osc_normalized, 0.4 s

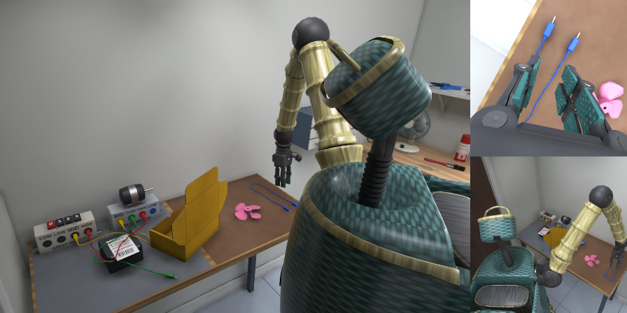R 323 -694 116, -9 4 -99, 33 95 1, 34. Base. Camera 142 582 820, 29 -86 -42, -94 -33 3

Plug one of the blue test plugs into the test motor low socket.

[-0.247, -0.060, -0.187, -0.003, -0.002, -0.259, 0.39, 0.000, 0.000, 0.000]
